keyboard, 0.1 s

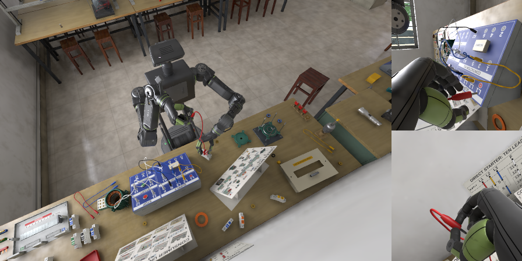R -31 613 426, 97 23 -12, -12 -1 -99, 0, tips 19 36 106, 19 56 107, 7 45 62, -10 43 56, -22 42 51. L 15 958 423, -6 74 -67, 99 -5 -15, 25, tips 15 -27 124, 21 -67 125, 4 -67 126, -13 -68 122, -27 -70 109. Base. Camera 2018, -4 86 51, 100 4 0

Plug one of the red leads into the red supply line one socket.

-
